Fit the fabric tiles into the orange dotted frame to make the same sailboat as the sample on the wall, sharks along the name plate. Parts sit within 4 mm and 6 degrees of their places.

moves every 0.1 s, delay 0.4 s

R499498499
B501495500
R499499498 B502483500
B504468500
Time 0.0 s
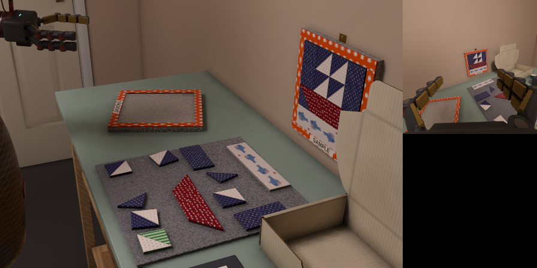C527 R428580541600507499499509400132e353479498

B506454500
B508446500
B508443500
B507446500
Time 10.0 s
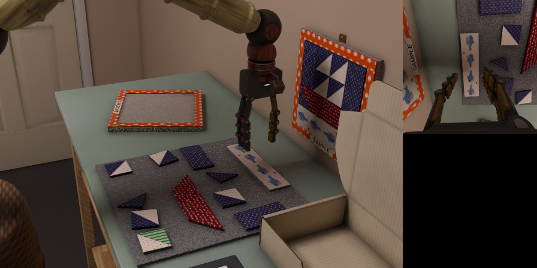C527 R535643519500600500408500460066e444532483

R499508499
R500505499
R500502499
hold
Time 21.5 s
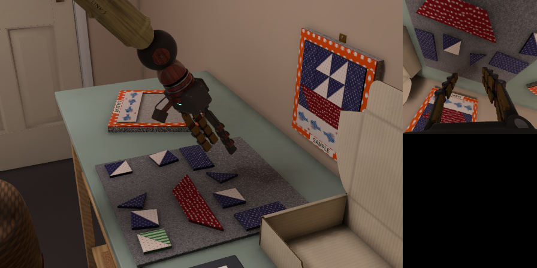C527 R512637500544588515439517577066e404508464

R521510464497509516500
R518512469497507515500
R513514476498506512500
R509515482499505509500
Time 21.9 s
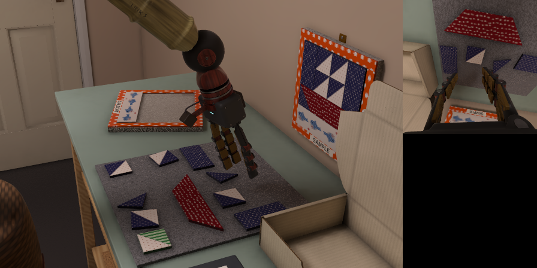C527 R523640481526596505448509585066e419512462

R504512490
R502507496499501501500
R500502499
R499500501500500500500
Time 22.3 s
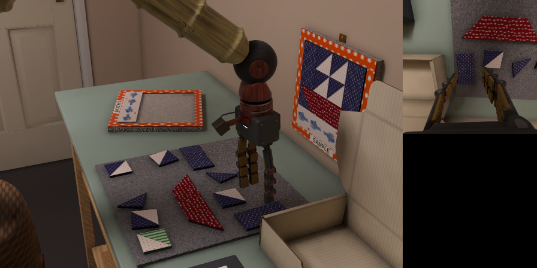C527 R531645468505600501457501590066e436522459

hold
R499499500
hold
hold
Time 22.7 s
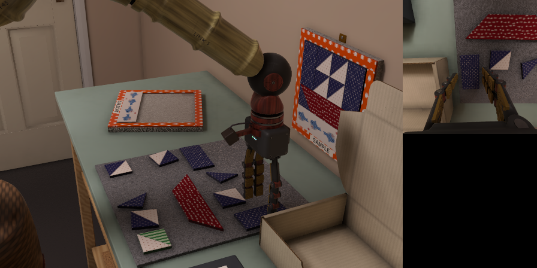C527 R533649465500600500459500591066e441526458

hold
R499499501
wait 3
R500507501
R502515501
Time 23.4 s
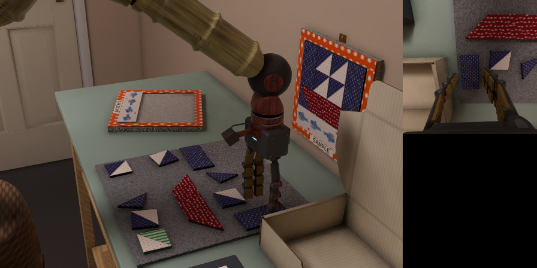C527 R533650465500600500459500591066e441526458

R502517501
R501511500
R498505500
hold
hold
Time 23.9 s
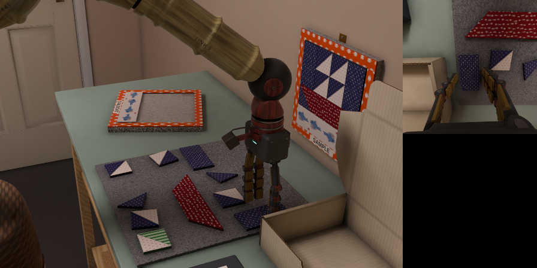C527 R533653466500600500459500591066e443528458

hold
R499499500500500500484
hold
hold
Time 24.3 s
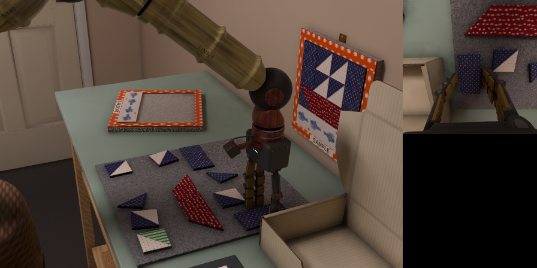C527 R534657466500600500459500591066e444529459

hold
hold
hold
hold
hold
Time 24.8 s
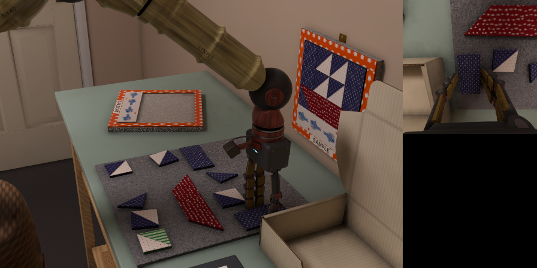C527 R534657466500600500459500591063e445530459

R499495500500500500490
R499490500
R498482503500500498500
R496474506500500496500
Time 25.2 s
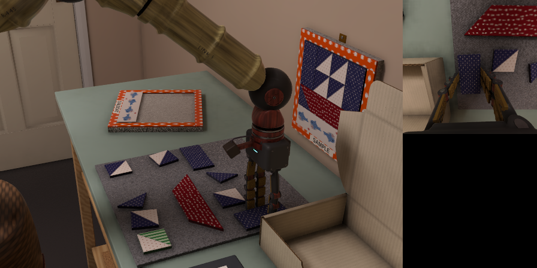C527 R534657466500600500459500591056e444530459

R493466513501501492500
R490463522502502487500
R486466529503503484500
R484471534504503483500
